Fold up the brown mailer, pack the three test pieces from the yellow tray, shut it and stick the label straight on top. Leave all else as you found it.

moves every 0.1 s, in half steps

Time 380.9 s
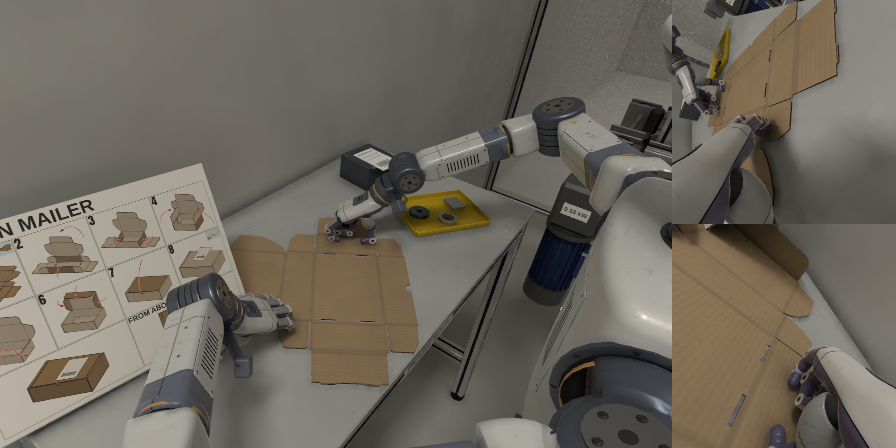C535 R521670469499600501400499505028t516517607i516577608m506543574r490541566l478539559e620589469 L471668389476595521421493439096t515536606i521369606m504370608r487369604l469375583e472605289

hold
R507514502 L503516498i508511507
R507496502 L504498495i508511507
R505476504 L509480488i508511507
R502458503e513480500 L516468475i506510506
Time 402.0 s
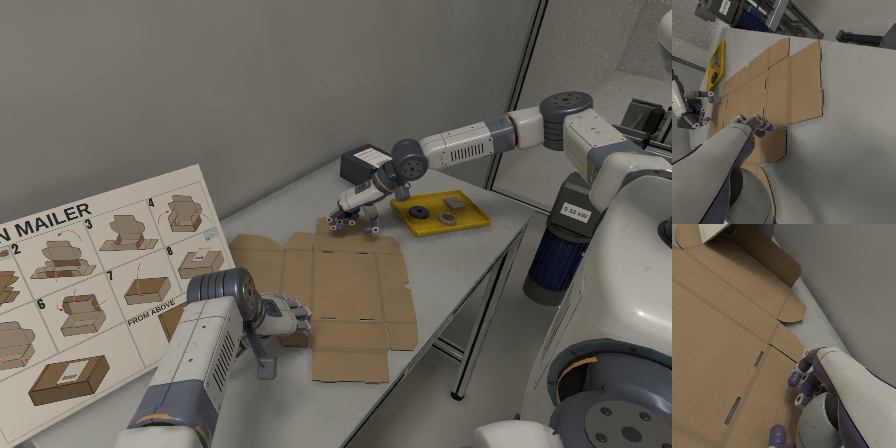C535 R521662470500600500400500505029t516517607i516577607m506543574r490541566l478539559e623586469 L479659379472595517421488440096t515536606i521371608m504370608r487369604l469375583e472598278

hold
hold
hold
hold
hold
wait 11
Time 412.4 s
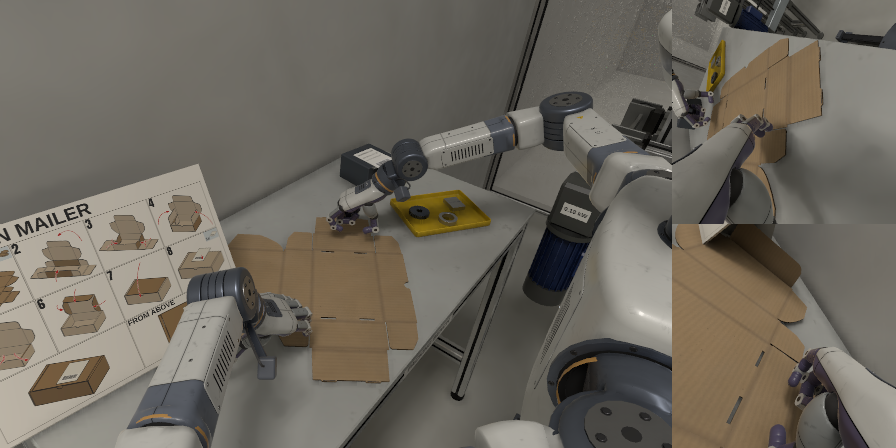C535 R521662470500600500400500505029t516517607i516577607m506543574r490541566l478539559e623586469 L479659379472595517421488440096t515536606i521371608m504370608r487369604l469375583e472598278

hold
hold
hold
hold
hold
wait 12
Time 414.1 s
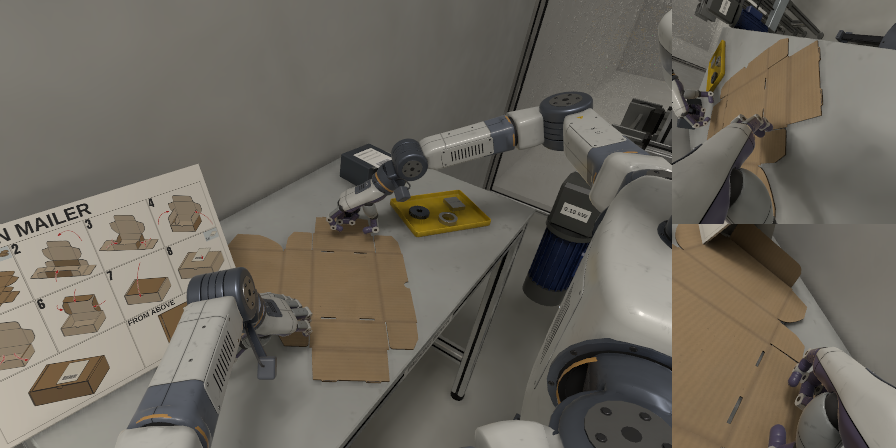C535 R521662470500600500400500505029t516517607i516577607m506543574r490541566l478539559e623586469 L479659379472595517421488440096t515536606i521371608m504370608r487369604l469375583e472598278

hold
hold
hold
hold
hold
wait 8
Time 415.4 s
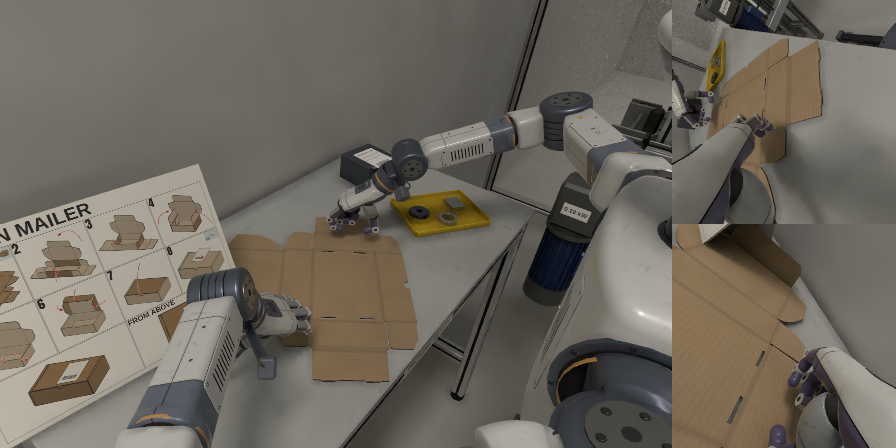C535 R521662470500600500400500505029t516517607i516577607m506543574r490541566l478539559e623586469 L479659379472595517421488440096t515536606i521371608m504370608r487369604l469375583e472598278

hold
hold
hold
hold
hold
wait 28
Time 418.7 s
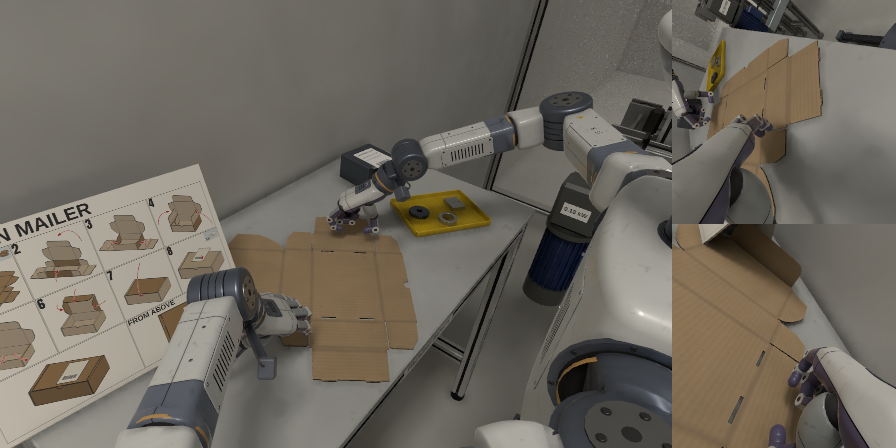C535 R521662470500600500400500505029t516517607i516577607m506543574r490541566l478539559e623586469 L479659379472595517421488440096t515536606i521371608m504370608r487369604l469375583e472598278

hold
hold
hold
hold
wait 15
R477500520501498494500 L478506504506496501500
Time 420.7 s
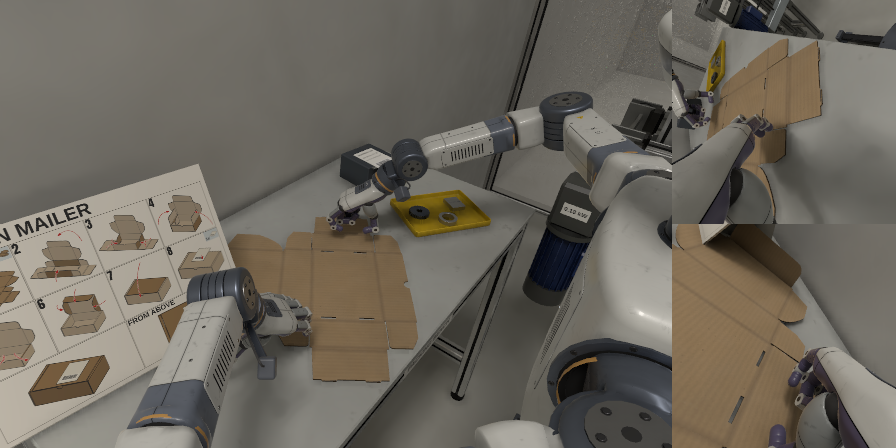C535 R521662470500600500400500505029t516517607i516577607m506543574r490541566l478539559e623586469 L479659379472595517421488440096t515536606i521371608m504370608r487369604l469375583e472598278

R453502538499496488500 L454512509510492500500e501504492
R436502548499496486500 L441518512513490500500
R435504549499496486500 L440518513513490500500
R439500549499496486500e412504489 L444516512514488502500
R442500546500496487500e408508484 L444512512514488502500
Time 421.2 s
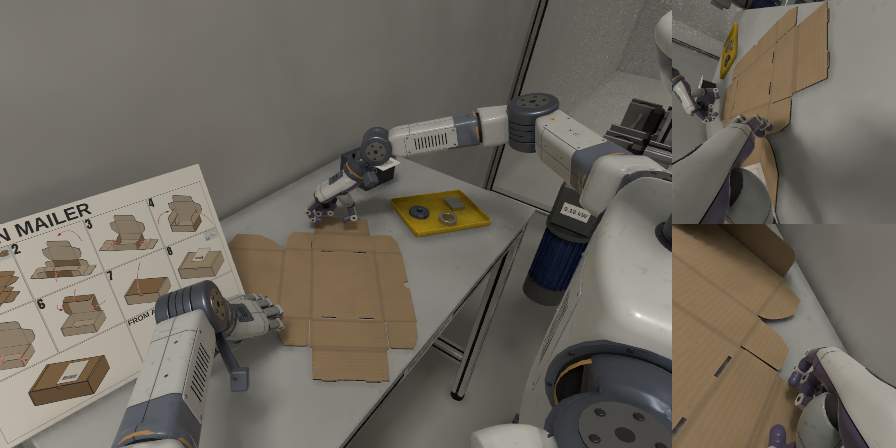C535 R508663480511599499401511502029t516517607i516577607m506543574r490541566l478539559e604588468 L466662382470592524426494433096t515536606i521371607m504370608r487369604l469375583e472601277

R452504539502496489500e421510482 L443514511514490502500
R462512529501498492500 L444514512514490502500
R480522517501498494500 L454516512511492502500
R493526508 L465512514508494501500
R503530500 L477510512
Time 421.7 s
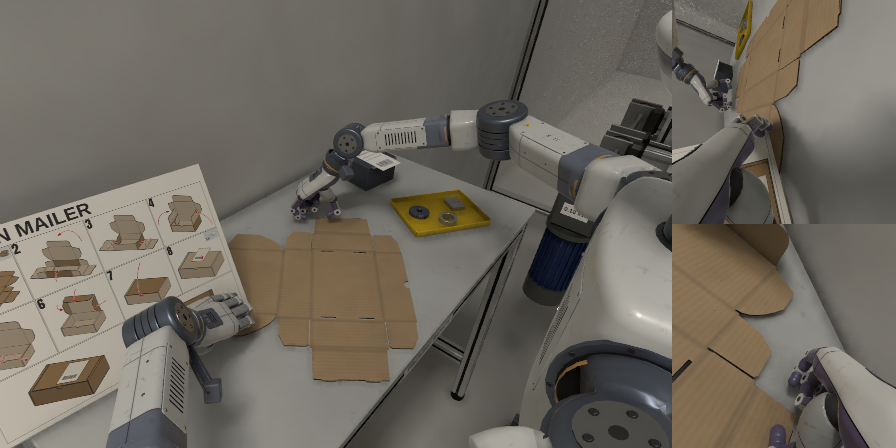C535 R501666487518598500402518499029t516517607i516577607m506543574r490541566l478539559e590591465 L454666385467589531431500427096t515536606i521371607m504370608r487369604l469375583e473606278

R503528500 L487508512
R506518501 L494506509
R510508500
R514504499i500500501
R516504501 L500500500
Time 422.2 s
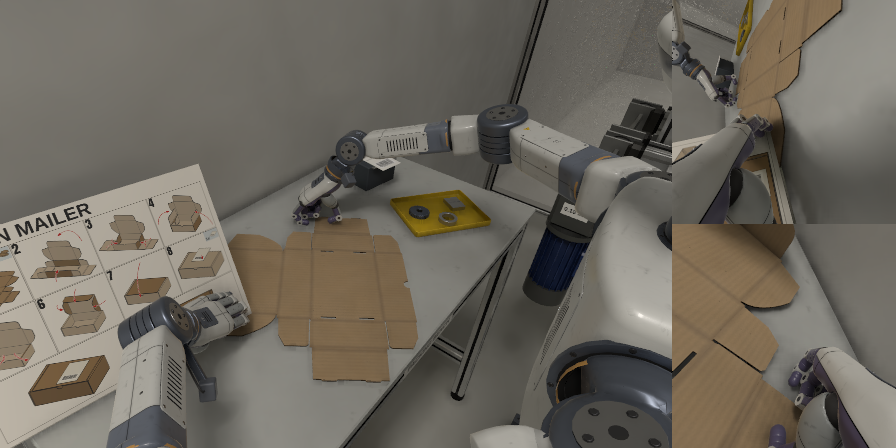C535 R502670487517599500401517499029t516517607i516577606m506543574r490541566l478539559e592593465 L452667387467589531432500427096t515536606i521371607m504370608r487369604l469375583e473607281

R517504502i500500502
R517506502
R516506501
R516506501
R513506500
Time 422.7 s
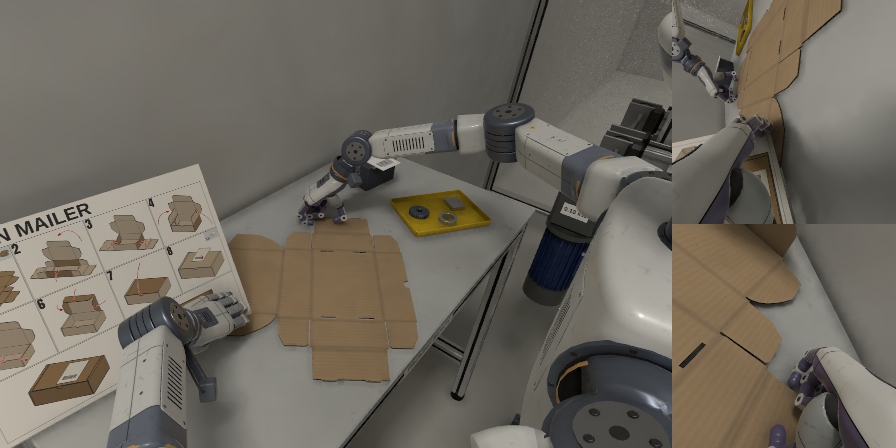C535 R505669487517599500401517499029t516517607i516577607m506543574r490541566l478539559e595593466 L452667387467589531432500427096t515536606i521371607m504370608r487369604l469375583e473607281

hold
hold
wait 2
R507508500499502498500
R510508497i499500501
R512508496500504497500 L498500501
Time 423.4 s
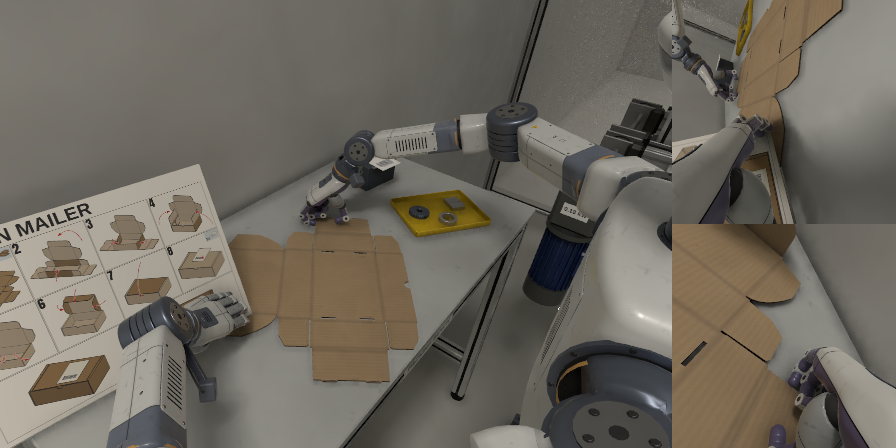C535 R506669486517599500401517500029t516517607i516577607m506543574r490541566l478539559e596592466 L452667387467589531432500427096t515536606i521371607m504370608r487369604l469375583e473607281

R513508498
R513508498500504497500
R513508498
R514508495499502498500 L500502503
R514508495499502498500e510494503
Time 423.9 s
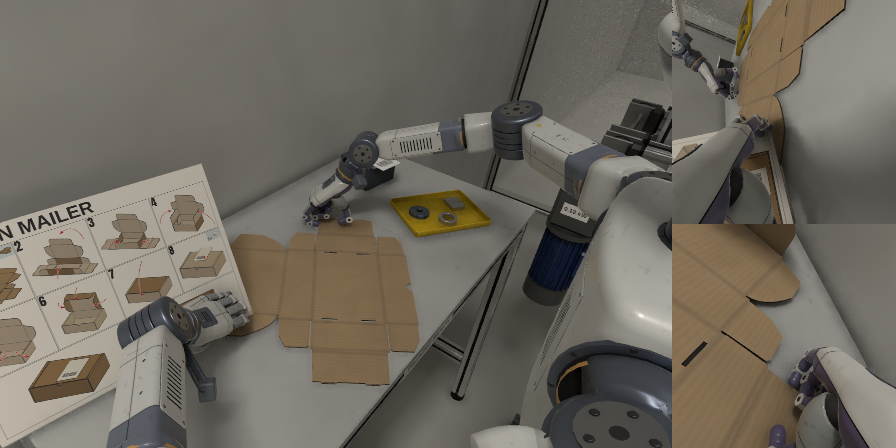C535 R508669485517599499401517503029t516517607i516577607m506543574r490541566l478539559e599592467 L452667387467589532432500427096t515536606i521371607m504370608r488369604l469375583e473607281

R512508496500504497500e508488501 L498500504
R512508496 L497500502
R512508496500502497500
R515508496499502498500i500499501 L498502501r499501501
R515508496499504498500
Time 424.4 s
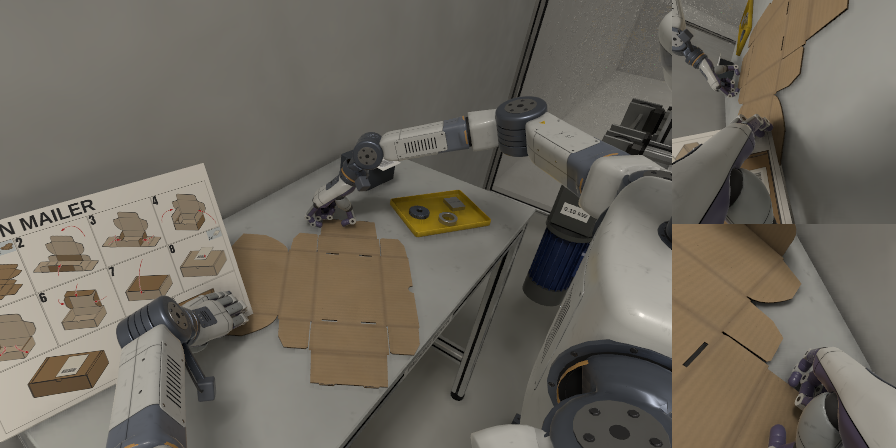C535 R510669484517599499402517505029t516517607i516577608m506543574r490541566l478539559e601590468 L452667387467589532431500427096t515536606i521371607m504370608r488368604l469375583e473607281

R512508496 Lr499501502
R512508496500502497500
R512508496500502497500
R512508496500504497500 L497502502r499502501
R512510496
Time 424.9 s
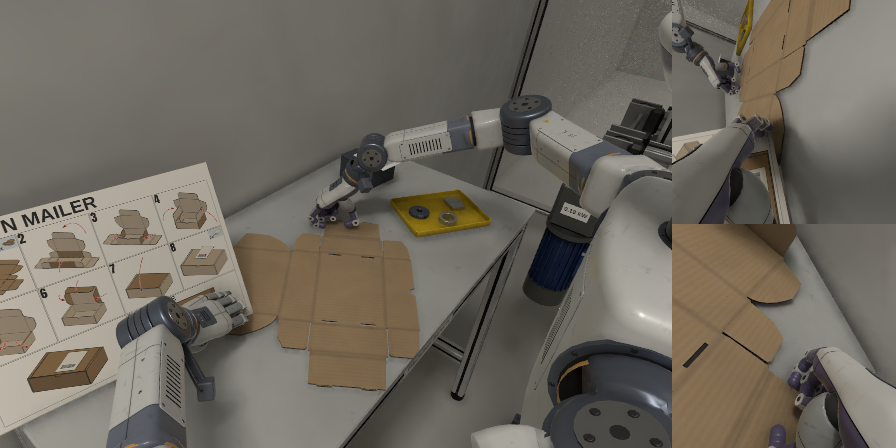C535 R512669483517599499402517508029t516517607i516577608m506543574r490541566l478539559e603589468 L451667387467589532431501427096t515536606i521371607m504370608r488368604l469375583e473607281

R514510495499504498500
R514510495
L500500503r499502501
hold
hold
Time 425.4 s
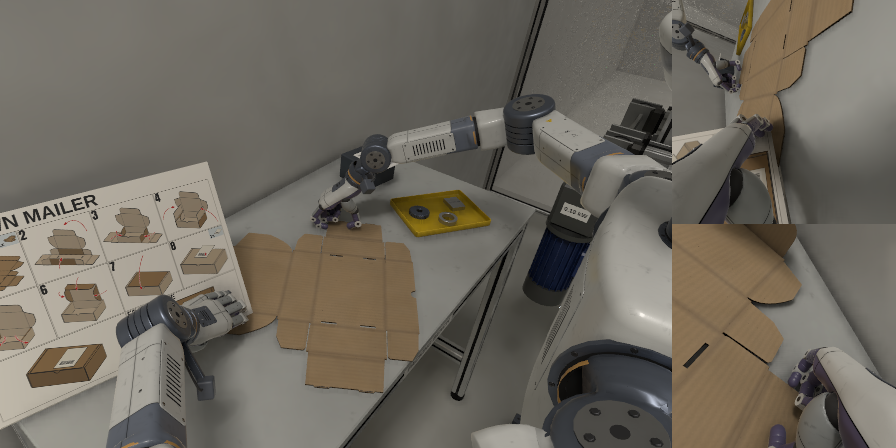C535 R513670483516599498402516510028t516517607i516577607m506543574r490541566l478539559e605589468 L451667388467589532432500427096t515536606i521371607m504370608r487370605l469375583e473607281

hold
hold
Ri500500501 Lr499500500
L498502501
hold
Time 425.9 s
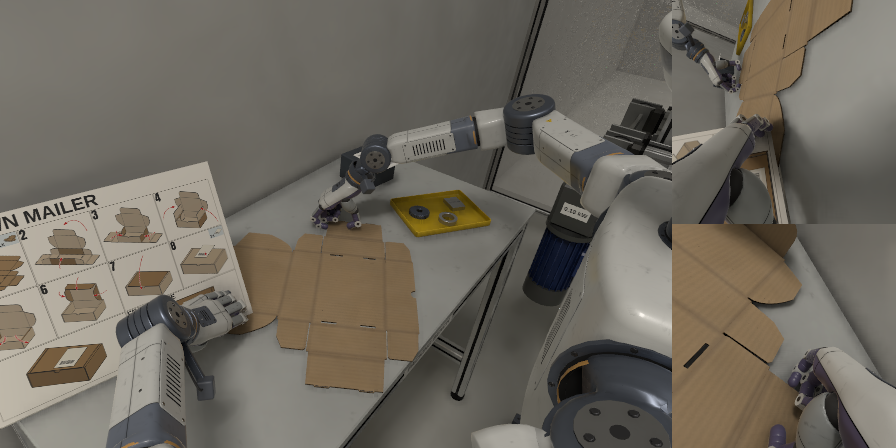C535 R513670483516599498402516510028t516517607i516577607m506543574r490541566l478539559e605589468 L451667388467589532432500427096t515536606i521371607m504370608r487370605l469375583e473607281

R509510498500502497500 L497502502
R510510497i499501501
R510510497 L498500504
R510512497499502496500 L496500505r500501500
R512512496i500499501
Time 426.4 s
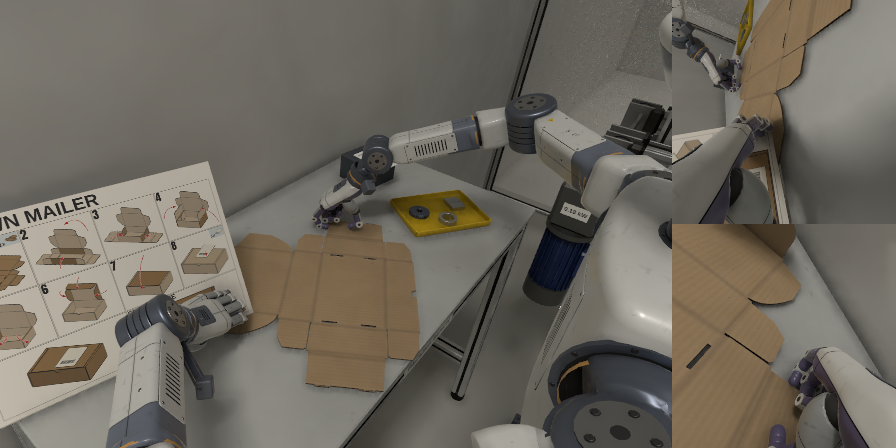C535 R514669482516599498402516512029t516517607i516578607m506543574r490541566l478539559e605588469 L451666388467589532431501427096t515536606i521371607m504370608r489369604l469375583e473607282

R512512496 L495502504
R512512496500502497500 L495502504r498500501
R512514496i500498502 L494502505r497501502
R512514496
R512514496498502497500 L494502505r496502502
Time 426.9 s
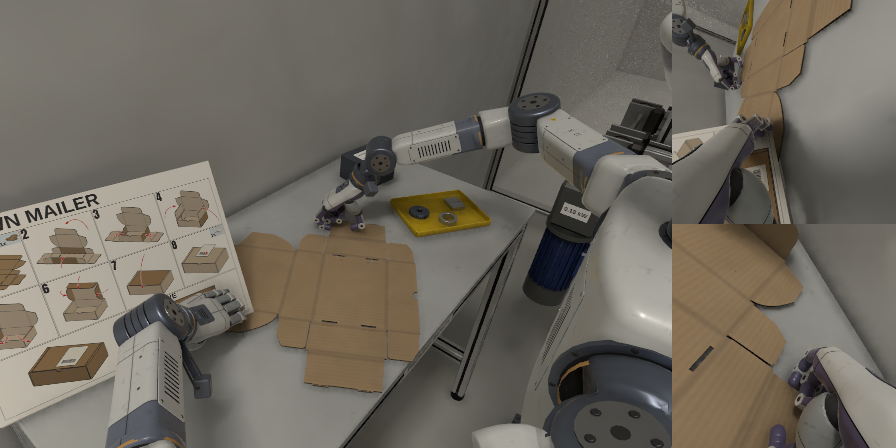C535 R516670481516599499402516513029t516517607i516577607m506543574r490541566l478539559e607588469 L450666388467589532431501428096t515536606i521371607m504370608r489368603l469375583e473607283

R512514496
R510514497499502496500 Lr496503503
L495502504r496504503
Lr496504503
hold
Ri500499502 Lr496505503
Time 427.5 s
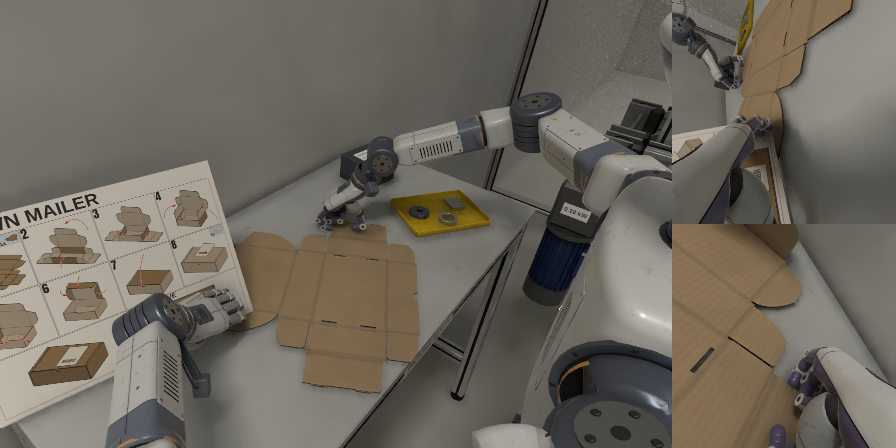C535 R516670481516599498402516514029t516517607i516577607m506543574r490541566l478539559e608588469 L450666389467589532431501428096t515536606i521371607m504370608r487368604l469375583e473608283

hold
hold
R510516497 L495502504
R512516496499502496500
R512516496 L494502505r498504503
R512516496499502496500
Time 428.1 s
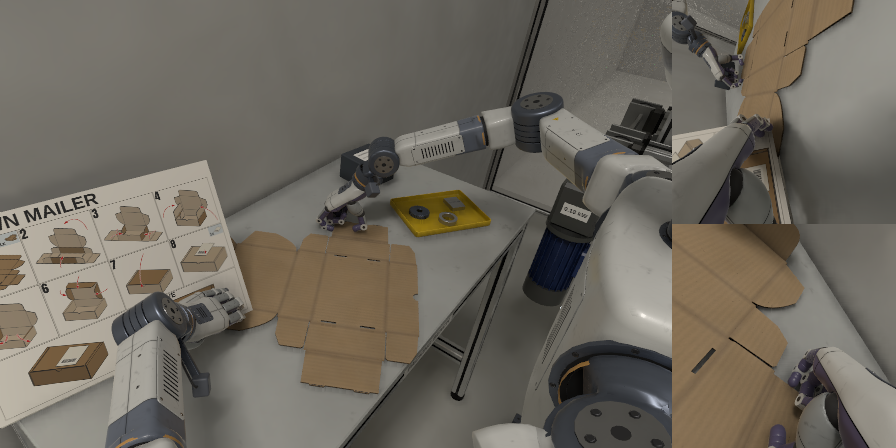C535 R517670480516599498402516515029t516517607i516577607m506543574r490541566l478539559e608587469 L450666389467589532431501428096t515536606i521371607m504370608r487369604l469375583e473608283

R512518496 L494504505
R514518495499502496500 L494504505
R514518495499502496500 L492504506
R514518495499502496500
R512520496 L494504505
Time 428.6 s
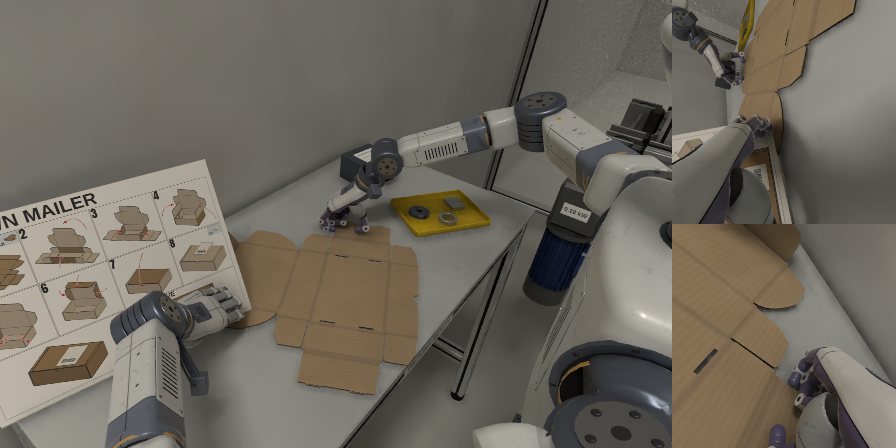C535 R518670479515599498403515517028t516517607i516577607m506543574r490541566l478539559e610587469 L449666390467589532431501428096t515536606i521371607m504370608r487369604l469375583e473608284

R514520495499502496500 L492504503r498504503
R514520495 L492504503
R514520495498502494500 L494504505
Ri500500502 Lr498505503
hold
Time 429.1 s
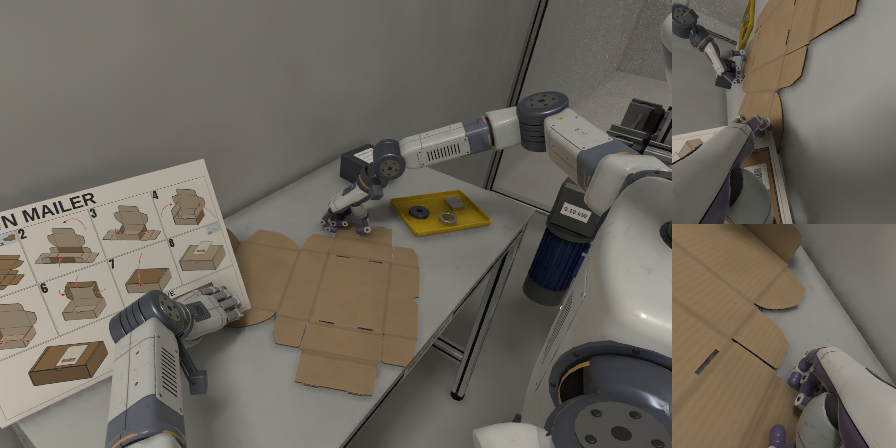C535 R519670479515599497403515519029t516517607i516577607m506543574r490541566l478539559e611587469 L449666390467589533431501428096t515536606i521371607m504370608r487369605l469375583e473608285

L494504502
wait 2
Lr499503502
Ri499500503
R510520497
R514520495 L495504504
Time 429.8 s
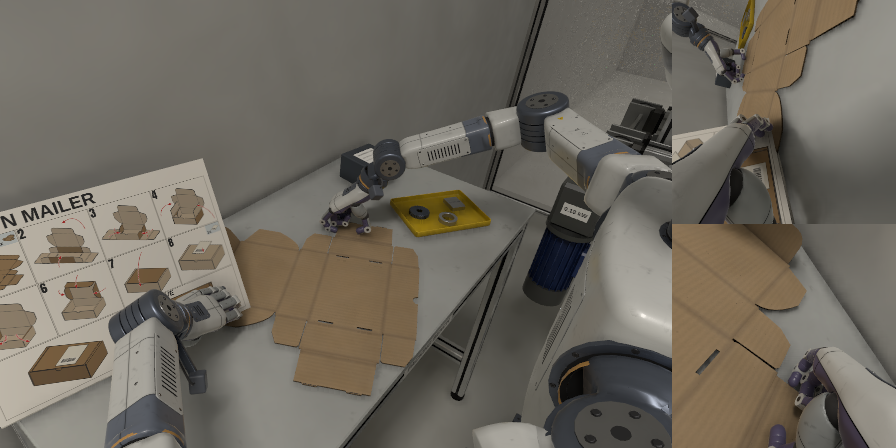C535 R519670479515599497403515519029t516517607i516577607m506543574r490541566l478539559e611587469 L448666390467589532431501427096t515536606i521371607m504370608r487370605l469375583e473608285

R515520494498502494500 L494502505
R514522495
R514522495500502493500 L494504505r499502502
R515522494
R515522494498502494500 L495504506
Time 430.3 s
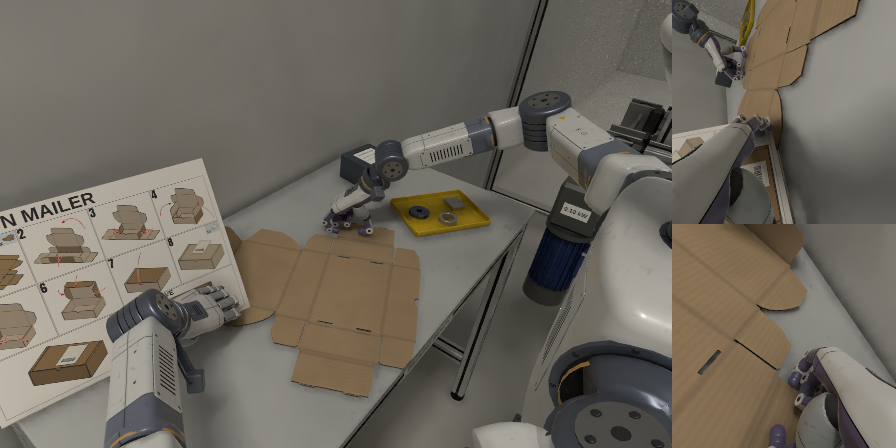C535 R520670477515599497403515520029t516517607i516577607m506543574r490541566l478539559e612587469 L448666390467589532431501427096t515536606i521371607m504370608r488369604l469375583e473608285

R515524494498502494500i499500503 Lr498503502
R515524494 L495504506
R515524494500502493500e500498500 L495504506
R515524494e500494500 L495504506r497503502
R515524494 L495502506
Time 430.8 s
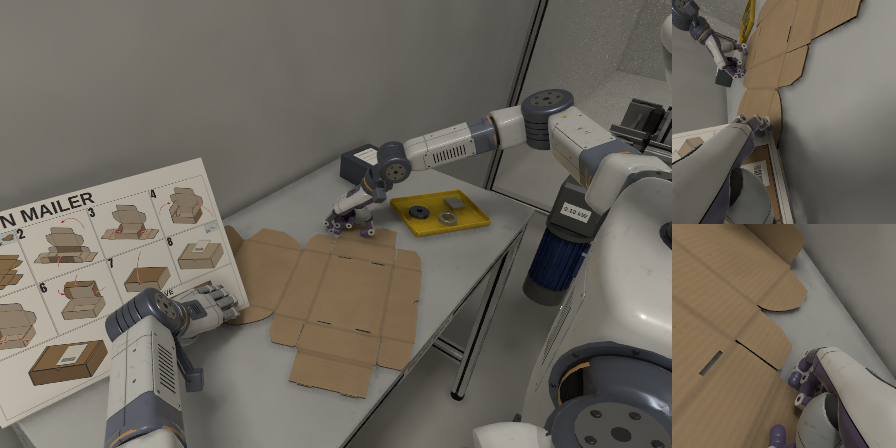C535 R521670477514599497404515522029t516517607i516577607m506543574r490541566l478539559e613586469 L447666391467589532431501428096t515536606i521371607m504370608r488369604l469375583e473608286

R515524496498500494500
hold
hold
hold
Lr498503502
hold
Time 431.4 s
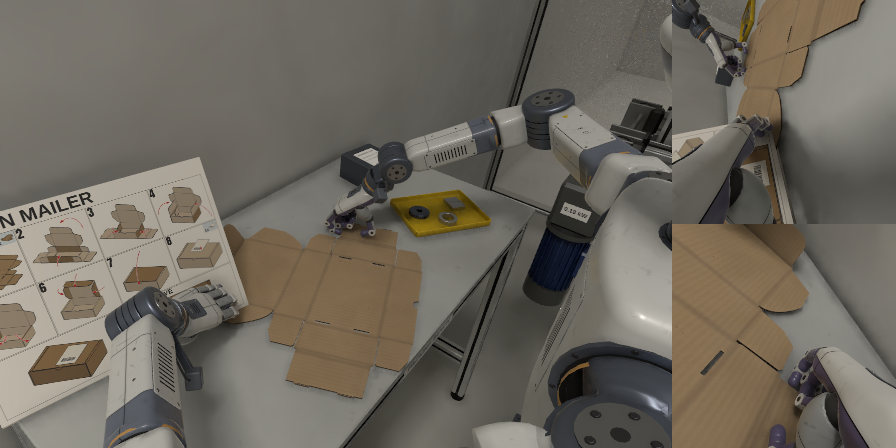C535 R522670476514599497404514523029t516517607i516577607m506543574r490541566l478539559e614586469 L447666391467589532431501427096t515536606i521371607m504370608r487370605l469375583e473608287

hold
Ri499500504
hold
Lr500502501
hold
hold
Lr500501501
hold
hold
Lr500500501
Ri500501503
hold
hold
Lr500501500
hold
Lr500500499
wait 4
R512524496498504491500 L496502505
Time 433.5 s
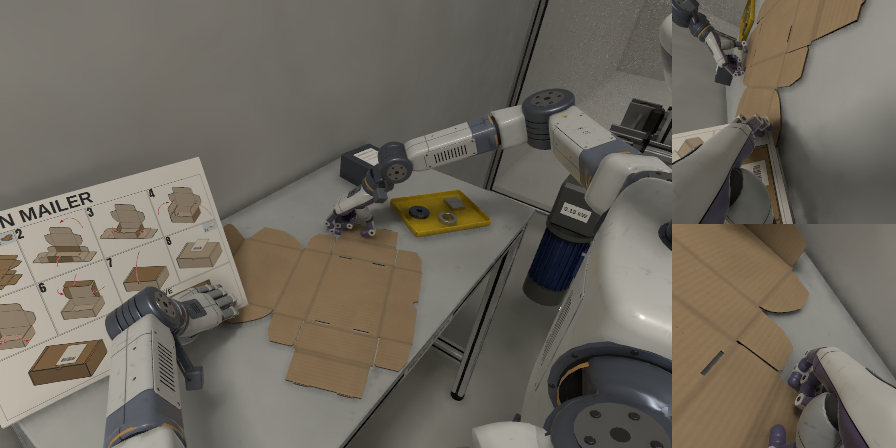C535 R522670476514599497404514523029t516517607i516577607m506543574r490541566l478539559e614586469 L447666391467589532432500427096t515536606i521371607m504370608r487370604l469375583e473608287

R514520495497508490500 L494502509
R516520495497508490500 L493502510
R516518495497508492500 L494502509r500500501
R518518497498506494500 L493502508r499500501
R518516497498506494500 L492502509
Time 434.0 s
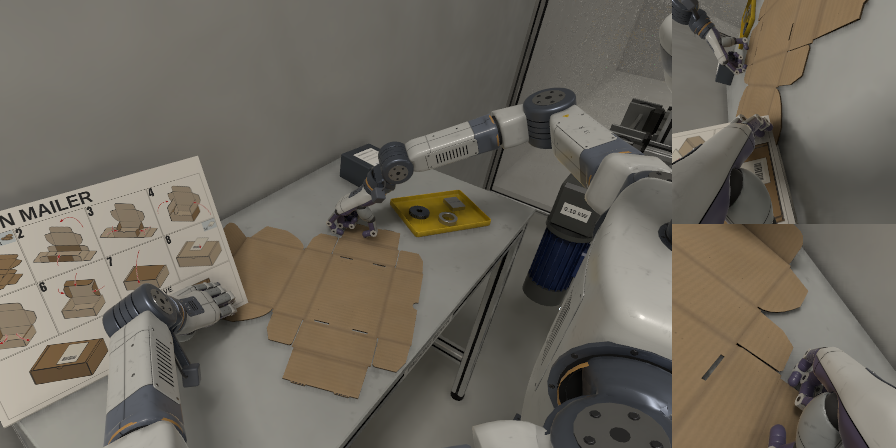C535 R523669475516599495406516529029t516517607i516578608m506543574r490541566l478539559e614585469 L445666393467589532431501427096t515536606i521371607m504370608r489368603l469375583e473609288

R516516498 L493502510
R515514496498506494500 L493502510r498502502
R515514496i499500502 L493502510r497503502
R513516498499506496500 L492502509
R513516498499506496500 L492502509
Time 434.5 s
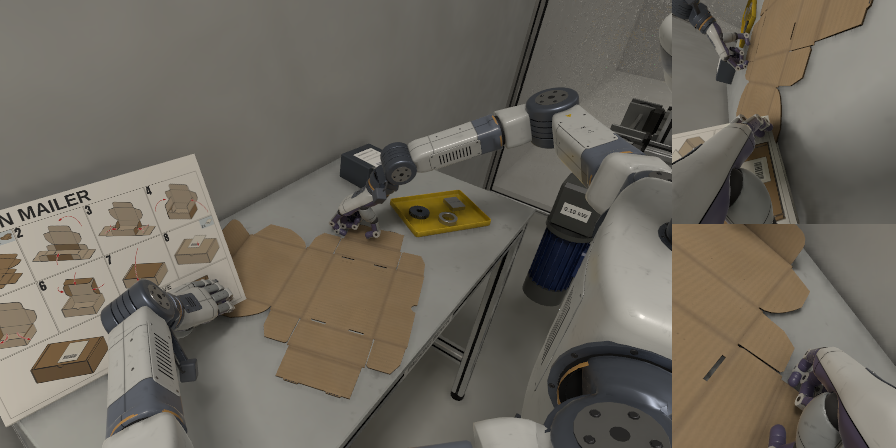C535 R525669475516599494407517533029t516517607i516578608m506543574r490541566l478539559e616585469 L444666395467589532431501427096t515536606i521371607m504370608r488368604l469375583e473609291

R514516499499506496500i500499502 L492502509
R514514499499506496500i500499501 L492504509r498503502
R513514498499506496500 L494504509r498503502e499492508
R512514496499506496500 L494504509
R512514496 L493502508
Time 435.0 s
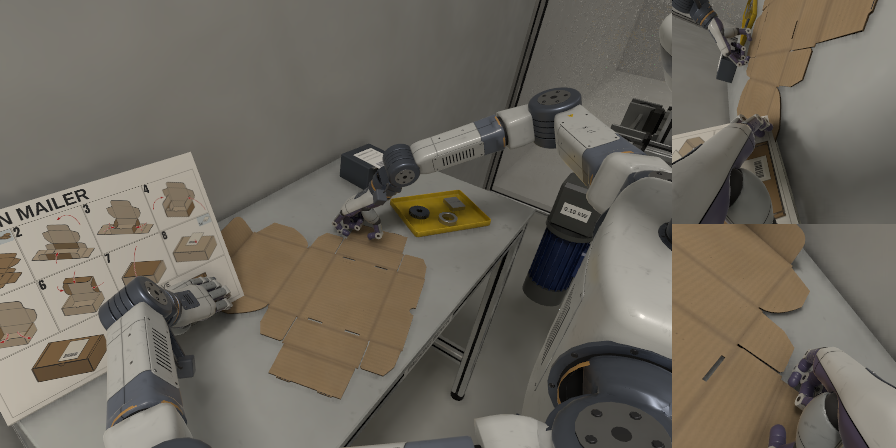C535 R526669474516599493409517537029t516517607i516577608m506543574r490541566l478539559e617585469 L443666396467589532431501427096t515536606i521371607m504370608r487369604l469375583e473608293

R512514496499504496500 L492502509r498503502
R512514496499506496500 L492502509
R512514496499506496500 L492502509
R512512496499506496500 L493502508r499503502
R512512496499506496500 L493502508
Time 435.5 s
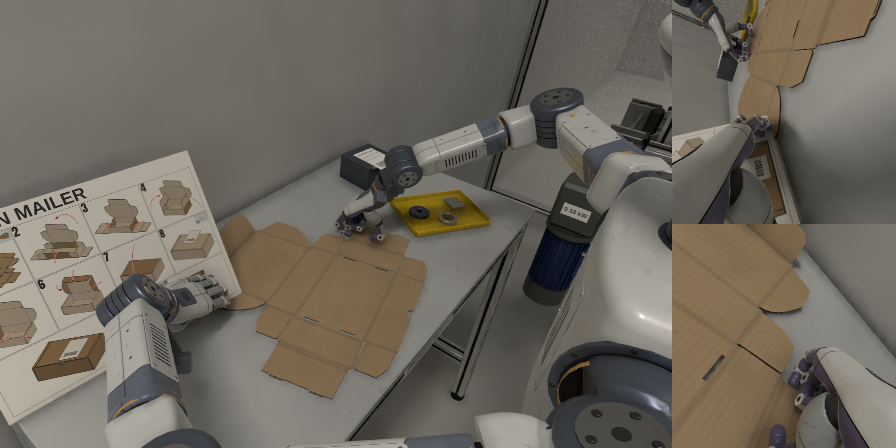C535 R528669473516598493411517541029t516517607i516577607m506543574r490541566l478539559e618585469 L441666398467589532431501427096t515536606i521371607m504370608r487369604l469375583e473608295

R512512496498506497500 L492502509
R510512497498504497500 L492504509
R510512497498506497500 L492504509
R511512494499506496500 L494502509r499503502
R511512494499506496500 L493502510
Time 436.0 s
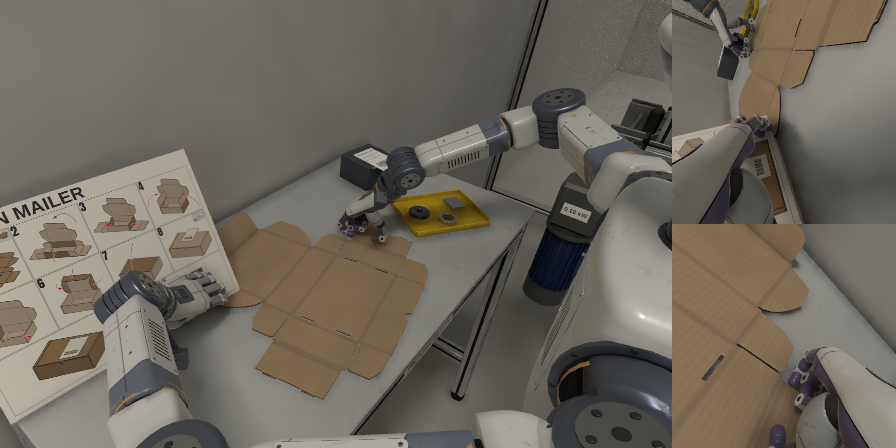C535 R529669472516598492413518545029t516517607i516577607m506543574r490541566l478539559e619585469 L440666399467589532431501427096t515536606i521371607m504370608r487369604l469375583e474609298

R511512494 L492502509r500503502
R509512496498504497500 L493504508
hold
hold
Lr499502502
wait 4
L497502502
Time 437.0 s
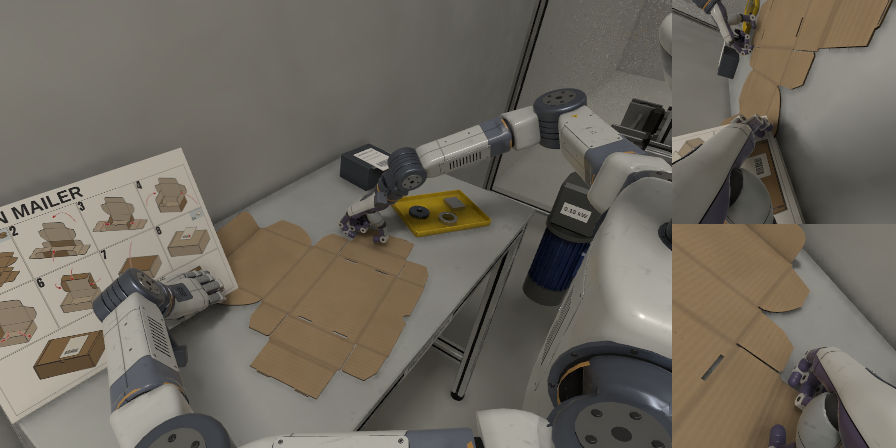C535 R529669472515598491414518547029t516517607i516577607m506543574r490541566l478539559e620585469 L439666400467589532431501427096t515536606i521371607m504370608r487369605l469375583e474609299

hold
hold
hold
hold
hold
hold
hold
hold
hold
Lr499502501
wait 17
Lr500501501
hold
hold
hold
hold
hold
hold
hold
hold
hold
hold
hold
hold
hold
hold
hold
hold
Ri500501502
Lr499502502
hold
L500502503
Lr499502501
hold
hold
hold
hold
Lr499501500
hold
hold
hold
Lr500501501
Ri499500501
hold
hold
hold
R506512498 Lr499500501
hold
hold
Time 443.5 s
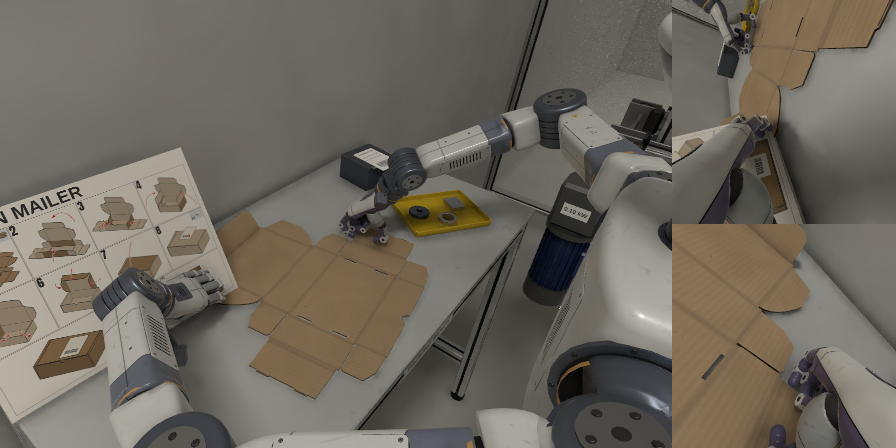C535 R529669472515598491414518547029t516517607i516577607m506543574r490541566l478539559e620585469 L439666400467589532432501427096t515536606i521371607m504370608r487369605l469375583e474609300

hold
hold
hold
Ri500500502
hold
Lr500501500
hold
hold
hold
hold
Lr500501501
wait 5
R504486499 L508500494
R504460499 L516498485
R502436499i500499501e509474498 L523494478
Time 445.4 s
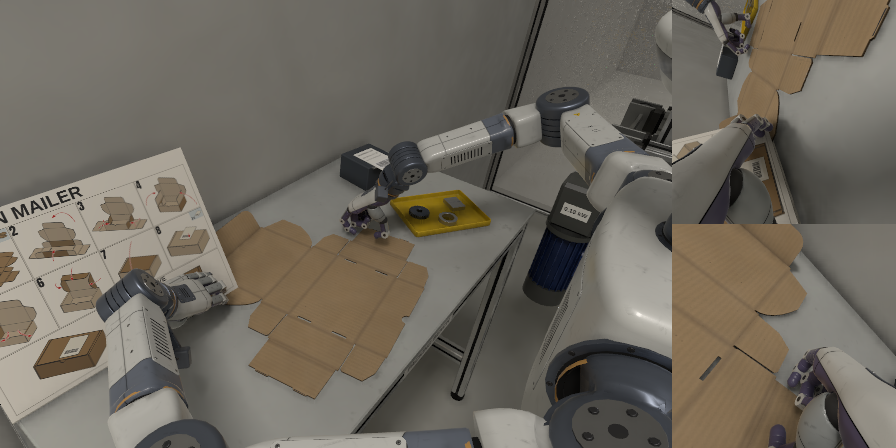C535 R530665472517598491414519547029t516517607i516577609m506543574r490541566l478539559e621584469 L441666399467589531432500427096t515536606i521371607m504370608r487370605l469375583e473609297

R502434499i500499499 L523492478r500499499
R500456500 L515494486
R500484500
L498502501
hold
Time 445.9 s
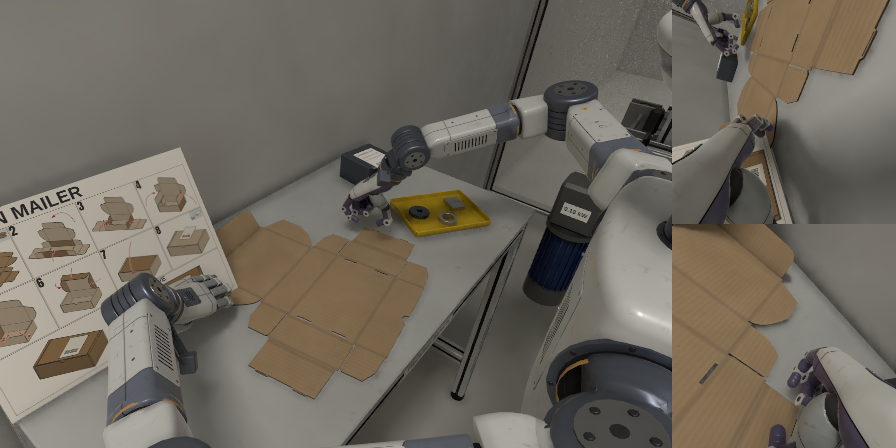C535 R530657472517598491414519547028t516517607i516576608m506543574r490541566l478539559e623581469 L443665397467589531432500427096t515536606i521371607m504370608r487369604l469375583e473608293

hold
hold
Rt500498502i500504501m500501501
Rt501488510i500518505m499504514r500500509l501499503
Rt502472513i502533505m498532537r498514535l501500519
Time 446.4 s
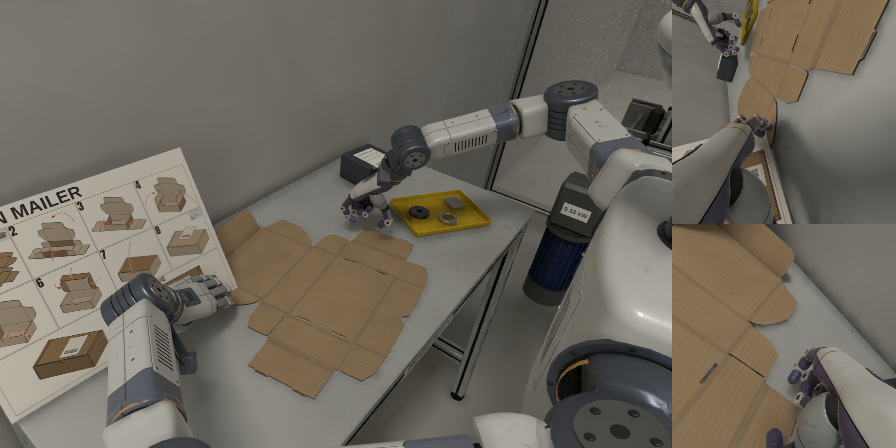C535 R530657472517598491414519547042t517510614i516588612m505545584r490540572l479538561e623581469 L443665397467589531432500427096t515536606i521371607m504370608r487369604l469375583e473608293

Rt500459504i504542499m498564537r496552548l496527543
Rt497460490i505534493m499577517r497585528l489568535
Ri504520493r500570505l490580506
Rt499490492l493555484
Rt500497496m500510495r501514492l501521485
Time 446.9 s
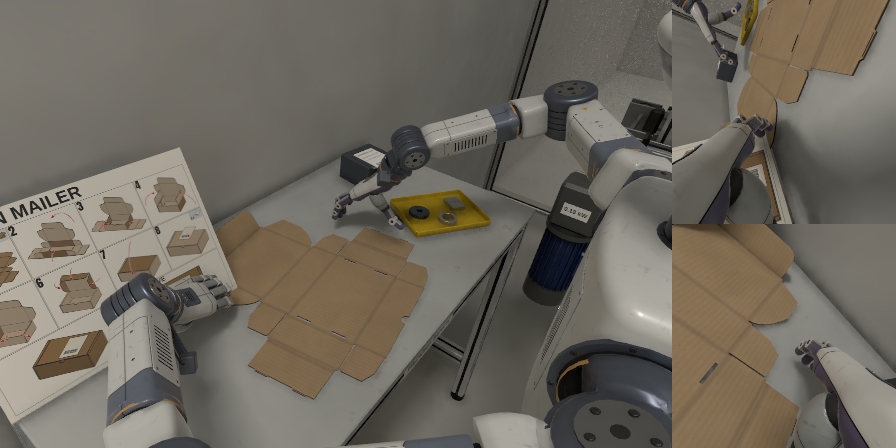C535 R530657472517598491414519547096t515464608i521630607m504626610r488624608l468618591e623581469 L443665396467589531432500427096t515536606i521371607m504370608r487369604l469375583e473608293

Rm500505498r500508496l501508492
R497498500t500503503i500495505m500498504r500499503l503500501 Lt500497504i500505504m500505504r500505505l501504504
R481498492501492502500t500511509i500488510m500489510r500490509l502492508 L506498505499500498500t500489510i500512510m500512510r500512510l503510511
R461496485501482504500t500512510i500488510m500488510r500488510l502490510 L512498513499498496500t500488509i500512509r500512510
R448496481502474506500t500511507i500487509m500487509r500487509l501489509 L517496520t500490507i500513509m500512509r500513509l501508508
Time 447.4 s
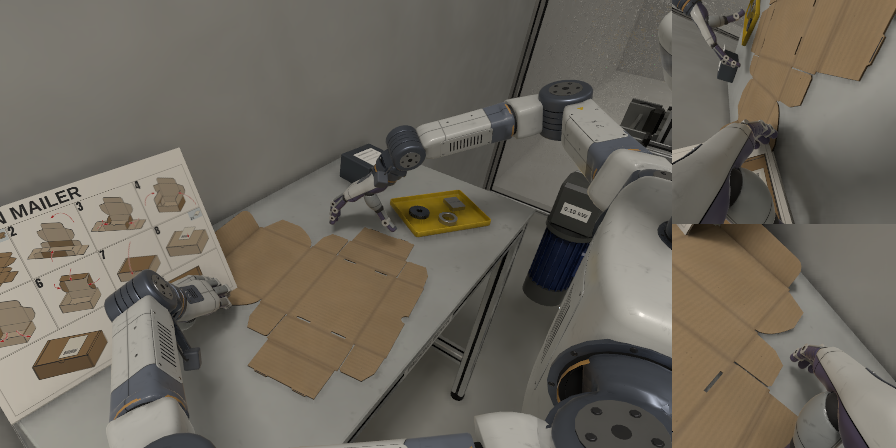C535 R525657470516598492410518540096t515474615i521619617m504619618r488619614l472614595e620581469 L445665398468590531432501426096t515526615i521382617m504381617r488380614l472384593e473608294

R444494482500472507500t500507504i500487508m500487508r500487508l500489508 L517496520501498494500t500493504i500513508m500512508r500513508l500511509
R447494480499474506500t500504502i500487507m500487506r500487506l500490507 L519496518i500511507m500512507r500513506l500511508
R446494478499474506500t500503502i500487505m500487503r500487503l500491506 L519496518501498494500t500496502i500512505m500513504r500512504l500510507
R447494480500474507500t500505503i500488503m500488501r500488501l501492504 L519496518t500496502i500513502m500513501r500511502l500511506
R446496481500474507500t500508504i500492501m500488500r500488500l501492504e458498497 L516494518501498494500t500493504i500511501m500512500e498492511
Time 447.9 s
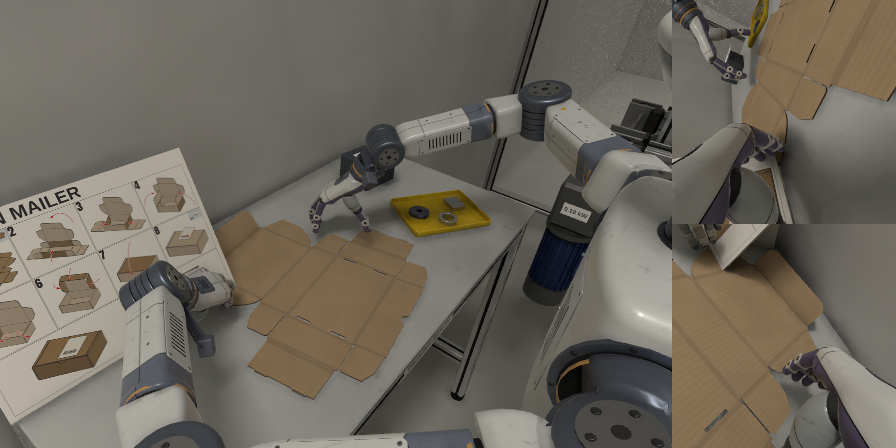C535 R511655465512599496402513518096t515483620i521598626m504598625r488598621l472598605e610581469 L450664403471591531433504426096t515518620i521403626m504401625r488400622l472400605e473608297

R446496481500474507500t500510504i500495500m500495500r500495500l500494503 L518496517t500492504i500504499m500505500r500505500
R447494480500474507500t500511503i500496500m500495500r500496500l500500501 L518496517499498496500t500488504i500502500m500504501r500504500
R447494480500472507500t500510502i500496500l500498501 L519496518499498496500t500487502i500501500r500504500l500502501
R447496480500474507500t500508501m500498500 L517496520501498494500
R447496480500474507500t500506500 L516496518
